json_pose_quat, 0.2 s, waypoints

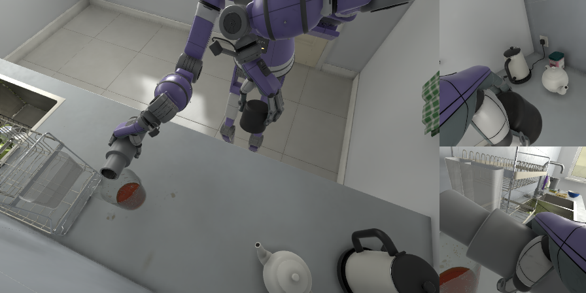R 612 -283 156, 45 -6 -89, 24 -95 18, 46, tips 15 13 125, 20 78 124, 4 70 125, -13 75 122. L 440 88 359, 29 2 -96, -22 -97 -9, 65, tips 15 -7 124, 21 -86 125, 4 -88 125, -13 -82 122. Camera 814 129 835, -45 -16 -88, -38 92 2
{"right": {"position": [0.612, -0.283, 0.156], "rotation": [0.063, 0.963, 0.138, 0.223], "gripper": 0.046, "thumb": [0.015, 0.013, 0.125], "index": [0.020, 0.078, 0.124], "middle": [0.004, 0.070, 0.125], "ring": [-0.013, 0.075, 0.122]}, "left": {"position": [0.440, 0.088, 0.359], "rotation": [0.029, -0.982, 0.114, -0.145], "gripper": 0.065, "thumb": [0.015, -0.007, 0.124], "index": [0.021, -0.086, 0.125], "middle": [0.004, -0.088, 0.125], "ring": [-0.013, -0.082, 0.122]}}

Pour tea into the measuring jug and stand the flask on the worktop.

{"right": {"position": [0.609, -0.284, 0.161], "rotation": [0.070, 0.971, 0.144, 0.178], "gripper": 0.032, "thumb": [0.017, 0.060, 0.114], "index": [0.020, 0.048, 0.117], "middle": [0.005, 0.056, 0.120], "ring": [-0.012, 0.066, 0.120]}, "left": {"position": [0.439, 0.089, 0.359], "rotation": [0.029, -0.982, 0.116, -0.145], "gripper": 0.050, "thumb": [0.020, -0.068, 0.101], "index": [0.019, -0.047, 0.116], "middle": [0.005, -0.067, 0.121], "ring": [-0.012, -0.073, 0.120]}}
